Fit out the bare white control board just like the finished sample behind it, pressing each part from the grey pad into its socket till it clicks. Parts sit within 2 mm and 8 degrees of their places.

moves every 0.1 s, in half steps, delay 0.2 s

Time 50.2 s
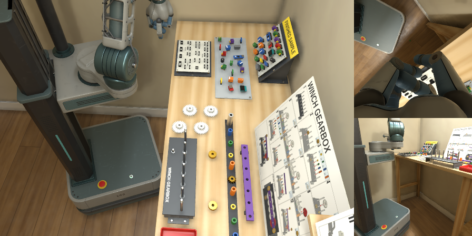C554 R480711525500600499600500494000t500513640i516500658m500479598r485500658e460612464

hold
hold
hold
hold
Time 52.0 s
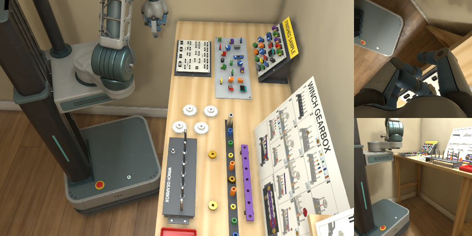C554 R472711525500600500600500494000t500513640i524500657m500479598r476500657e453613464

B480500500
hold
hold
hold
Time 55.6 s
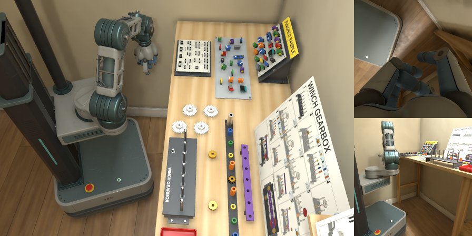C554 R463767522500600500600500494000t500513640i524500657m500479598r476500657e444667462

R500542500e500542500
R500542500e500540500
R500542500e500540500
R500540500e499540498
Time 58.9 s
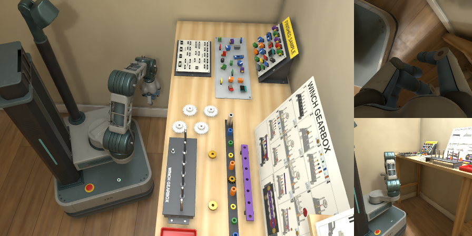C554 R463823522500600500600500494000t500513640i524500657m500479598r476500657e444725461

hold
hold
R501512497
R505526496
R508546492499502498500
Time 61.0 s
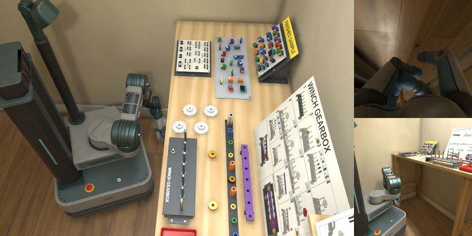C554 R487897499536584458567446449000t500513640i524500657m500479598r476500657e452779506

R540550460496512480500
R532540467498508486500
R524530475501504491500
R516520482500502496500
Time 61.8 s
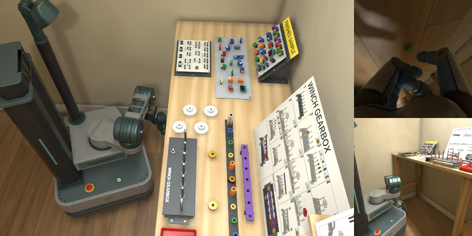C554 R499913486544574450549433444000t500513640i524500657m500479598r476500657e457798506

hold
R500502500m500498499
R504514498
R507528497
R510538492
R511540489500498500500
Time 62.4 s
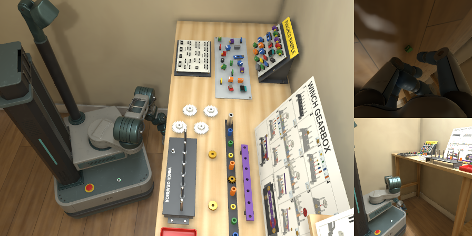C554 R500915486544574450549433444000t500514639i524500657m500480598r476500657e458801506

R510534487
R509526490e505528485
R507516491
R506510493
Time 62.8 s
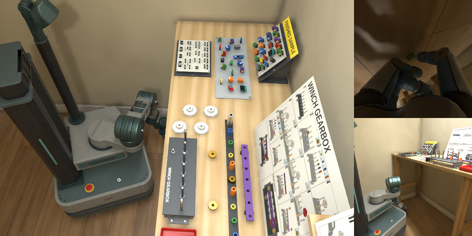C554 R502923483544574450550433445000t500514639i524500657m500480598r476500657e459808505

R506506498
R504504498
hold
hold
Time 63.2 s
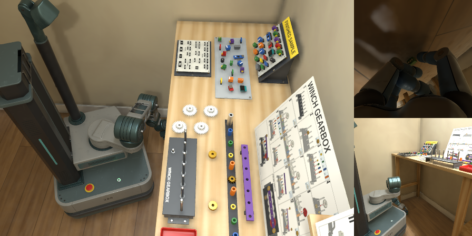C554 R503925482544574450550433445000t500514639i524500657m500480598r476500657e460810504

Ri497500500r503500500
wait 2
Ri497500500r503500500
Ri497500500r503500500
hold
Ri497500500r503500500
Ri497500500r503500500
hold
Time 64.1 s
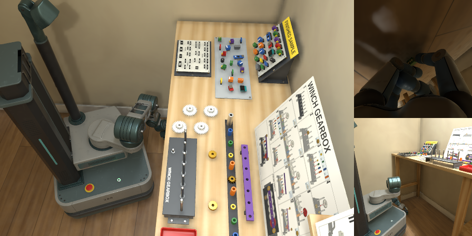C554 R503925482544574450550433445000t500514639i518500657m500480598r482500657e460810504

Ri497500500r503500500
hold
Ri497500500r503500500
hold
R500496500i497500500r503500500
R498490501
R495480504i497500500r503500500
R494470507
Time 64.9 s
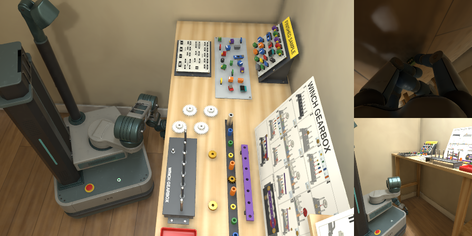C554 R503925482544574450550433445000t500514639i517500659m500480598r483500659e460809504

R491460510
R486456514
R488464514
R491474510
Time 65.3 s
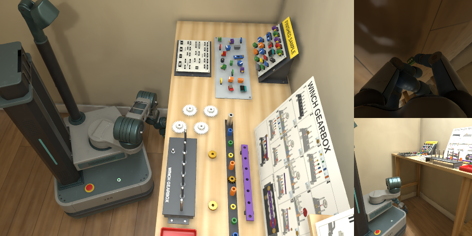C554 R502917484545575450550433445000t500514639i517500660m500480598r483500660e458801505

R495486504
hold
hold
hold
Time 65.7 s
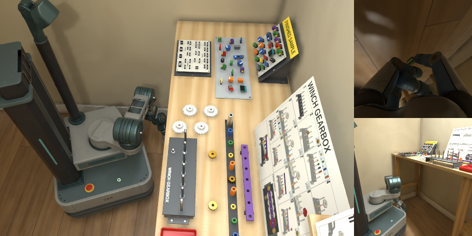C554 R500913486544574450550433445000t500514639i517500660m500480598r483500660e457797506

R495494504
R489486511502498504500
R481474517503496507500
R472460522502494510500
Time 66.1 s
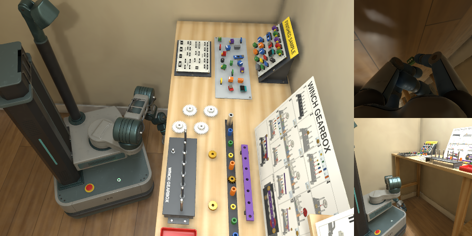C554 R499911487544575451551434445000t500514639i517500660m500480598r483500660e456796506

R461446531503490512500
R454436536504488516500
R452428535503488518500
R451422533504488520500
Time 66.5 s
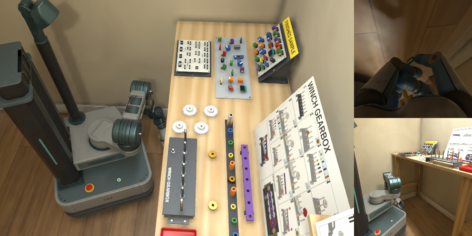C554 R491900493541580456560441447000t500514639i517500660m500480598r483500660e452781505

R453418528505484522500e483404464
R455414521507482521500
R457412516507482523500e492402456
R459412511507482523500e496402450
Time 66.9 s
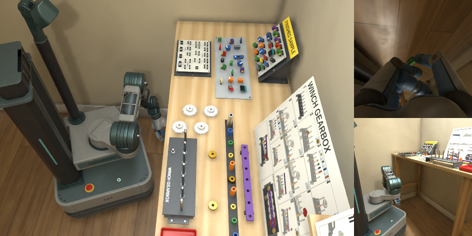C554 R480883500533588465574453453000t500514639i517500660m500480598r483500660e448760498

R464410506509480522500
R467408503509478522500
R469406498509478522500e501412424
R472406496508480520500
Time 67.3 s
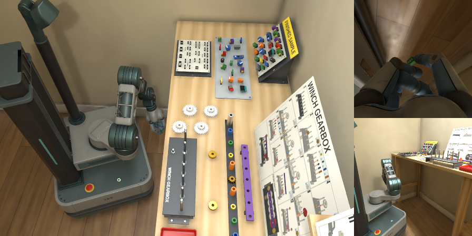C554 R472863502523594476587469463000t500514639i517500660m500480598r483500660e446740484

R476404495510480520500
R480404493510480520500
R482404492510480518500
R484404492511482515500
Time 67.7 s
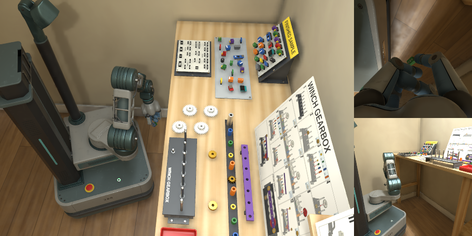C554 R466843501512598487596485475000t500514639i517500660m500480598r483500660e445724464

R487410490510484513500
R490418491507486512500
R491428495506488508500
R494438496505490507500
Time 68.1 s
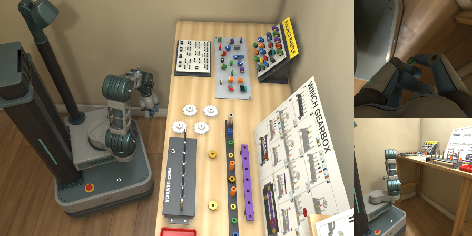C554 R462823499504600496599496487000t500514639i517500660m500480598r483500660e441718445

R496452495504492505500
R497464497502496504500
R497476499
R497486499
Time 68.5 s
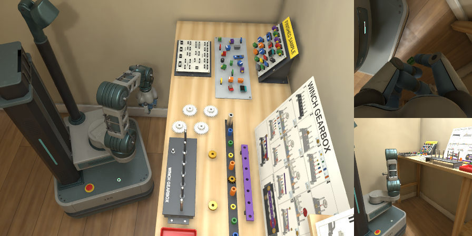C554 R461812498501600500600499493000t500514639i517500660m500480598r483500660e438717437

R500492500
R500498500
R500500500
hold
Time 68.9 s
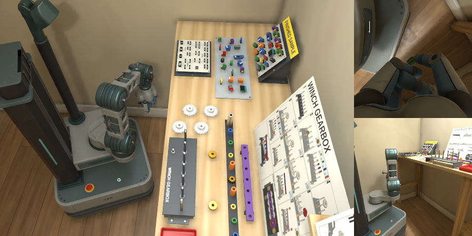C554 R461810498500600499600500493000t500514639i517500660m500480598r483500660e438717436

hold
R500496500
R500490500e496492500
R500484500e496482502
R500478500e498476501
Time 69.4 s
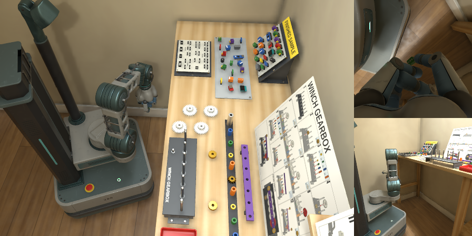C554 R461809498500600499600500493000t500514639i517500660m500480598r483500660e438716436

R500474500e500470500
R500466500e500464500
R500460500e499460498
R500454500e498460496
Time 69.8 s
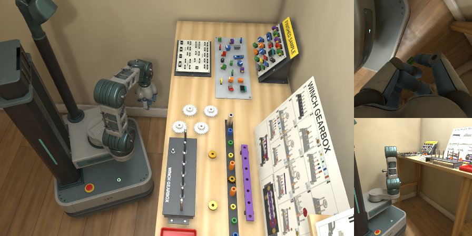C554 R461803498500600499600500493000t500514639i517500660m500480598r483500660e437710436

R500448500e498460494
R500454500e499460498
R500460500e500460500
R500462500e500460500
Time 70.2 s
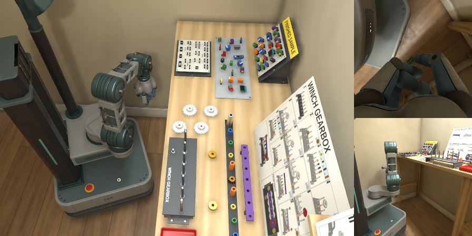C554 R461793498500600500600500493000t500514639i517500660m500480598r483500660e437701435

R500460500e500460500
R500460500e500460500
R500462500e500460500
R500460500e500460500
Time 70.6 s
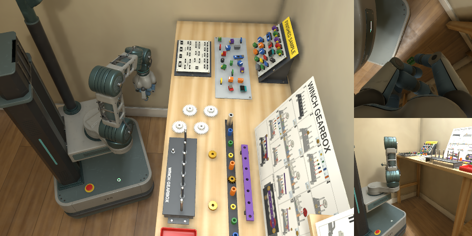C554 R461784498500600499600500493000t500514639i517500660m500480598r483500660e437692436

R500460500e500460500
R501462502e500460500
R500462500e500460500
R500458500e499460498
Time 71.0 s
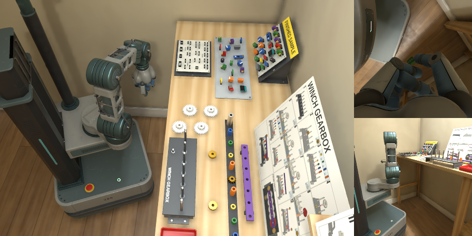C554 R461776498500600499600500493000t500514639i517500660m500480598r483500660e437684436

R500458500e499460498
R500460500e500460500
R500462500e500458500
R500462500e500458500
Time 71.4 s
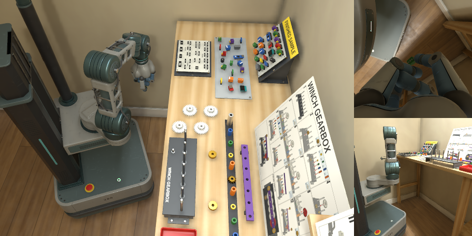C554 R461767498500600499600500493000t500514639i517500660m500480598r483500660e437675436

R500460500e500458500
R500456500e499458498
R500458500e499458498
R500460500e500458500
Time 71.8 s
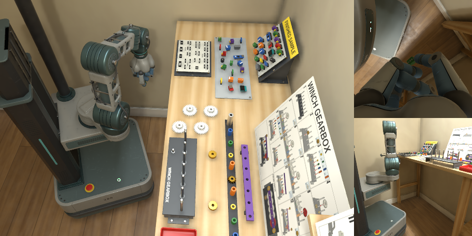C554 R461758498500600499600500493000t500514639i517500660m500480598r483500660e437666436

R500458500e500458500
R500458500e499458498
R500460500e500460500
R500462500e500460500
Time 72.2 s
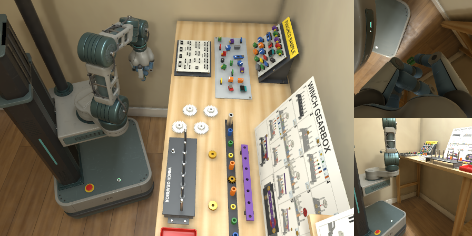C554 R461749498500600499600500493000t500514639i517500660m500480598r483500660e437657436

R500460500e500460500
R500460500e500460500
R500460500e499460498
R500458500e499460498
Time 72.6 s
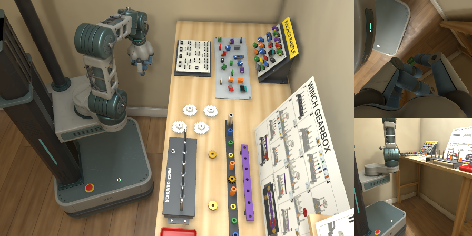C554 R461740498500600499600500493000t500514639i517500660m500480598r483500660e437648436

R500462500e500460500
R501460502e500460500
R500460500e500460500
R500458500e499458498
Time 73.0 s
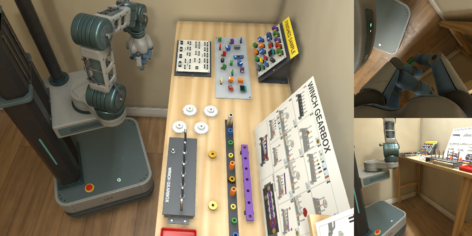C554 R461732498500600499600500493000t500514639i517500660m500480598r483500660e437640436

R500460500e500458500
R500460500e500458500
R500460500e500458500
R500458500e499458498
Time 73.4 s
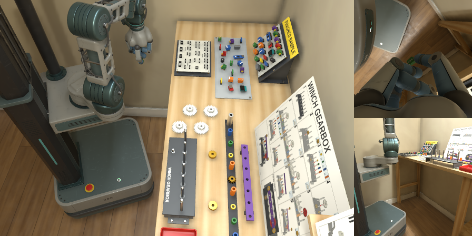C554 R461723498500600499600500493000t500514639i517500660m500480598r483500660e437631436

R500460500e500458500
R500464500e501458502
R500472500e502460504
R500478500e501470502
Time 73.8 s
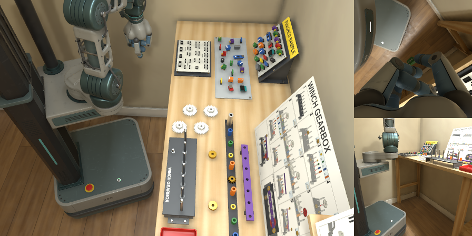C554 R461714498500600499600500493000t500514639i517500660m500480598r483500660e437622436

R500484500e500482500
R500490500e499490498
hold
hold
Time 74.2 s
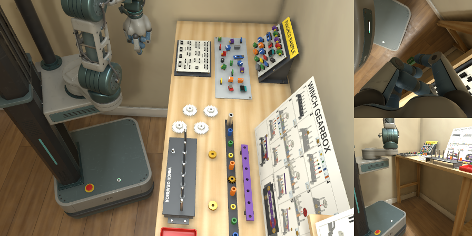C554 R461711498500600499600500493000t500514639i517500660m500480598r483500660e437617436

R500498500
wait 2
B503500500
B514500500
B528500500
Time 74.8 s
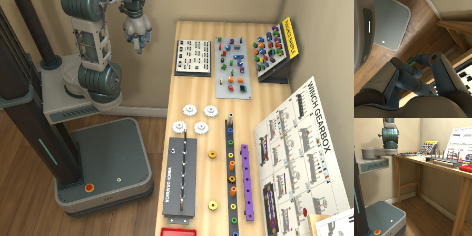C554 R461710498500600499600500493000t500514639i517500660m500480598r483500660e438617437

R505502502501500502500 B536500500
B534500500
R499498498 B522500500
hold
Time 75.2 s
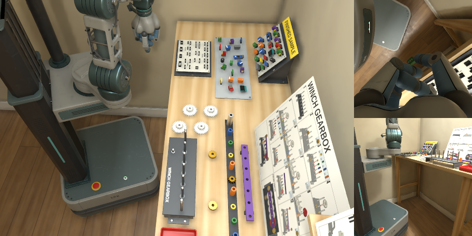C554 R473711502500600500600500493000t500514639i517500660m500480598r483500660e451617441

hold
hold
hold
hold
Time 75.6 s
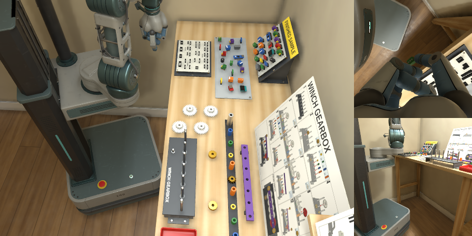C554 R476710503500600500600500493000t500514639i517500660m500480598r483500660e453617441

hold
R512496488500500506500
R526494474502500514500
R540496460501500523500
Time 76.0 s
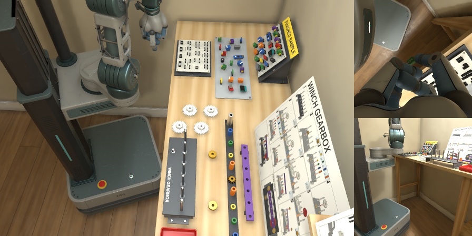C554 R476710503499600500600501493000t500514639i517500660m500480598r483500660e453617441

R553498450502500530500
R560502442501500534500
R561502438502500536500
R562502440502500536500
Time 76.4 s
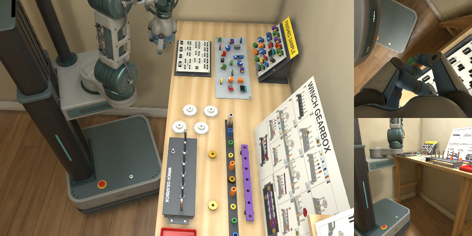C554 R485709493481598501598519493000t500514639i517500660m500480598r483500660e458618442

R562502440501500534500
R560504440499500535500
R555504445500500532500
R547504457500500526500
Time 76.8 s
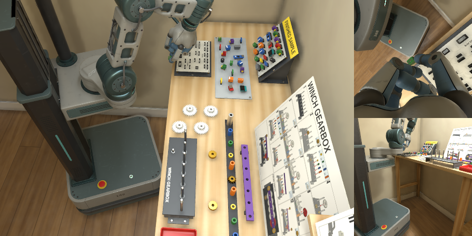C554 R498709480456590503590544493000t500514639i517500660m500480598r483500660e479624444

R533502469500500520500e580528514
R525502477498500516500e565524516
R525504477498500516500e558518524
R524504479500498515500
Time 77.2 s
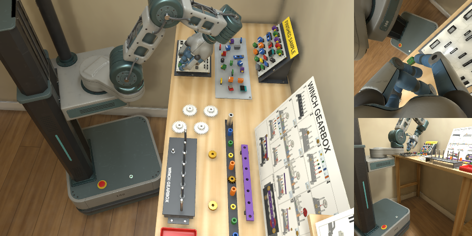C554 R506710471441581504581559494000t500514639i517500660m500480598r483500660e496629446

R524506484499498513500
R518506486498498510500
R514506488498498510500
R513504484498498510500
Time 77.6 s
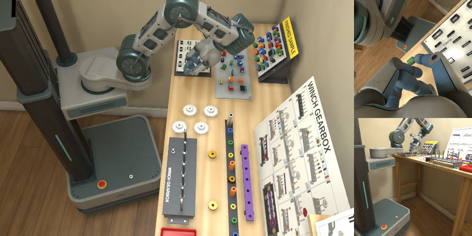C554 R512711466433574505574567494000t500514639i517500660m500480598r483500660e505632454

R514502486498500510500
R518500486499500509500
R520510485499498509500
R522524484498498510500
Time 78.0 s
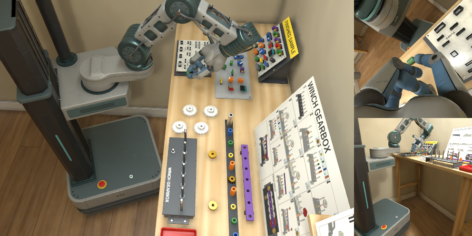C554 R514712462428569505568573494000t500514639i517500660m500480598r483500660e505634460

R520536485499498507500
R511540495
R503534501500500500500
R501526502
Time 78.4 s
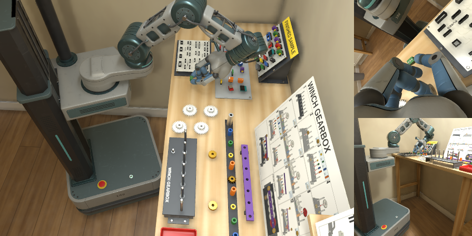C554 R517718459423564504564577495000t500514639i517500660m500480598r483500660e512641457

R501516502
hold
hold
hold
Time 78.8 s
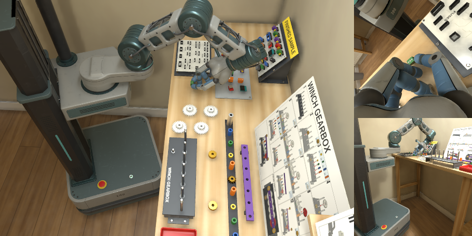C554 R518723459423564504564577495000t500514639i517500660m500480598r483500660e514644454

R500502500
R500506500
R500508500
R500508500
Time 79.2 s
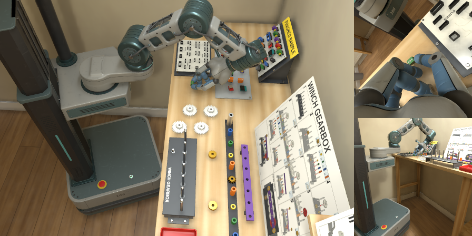C554 R518723459423564504564577495000t500514639i517500660m500480598r483500660e515644454

R498508501
hold
R500502500
R500502500
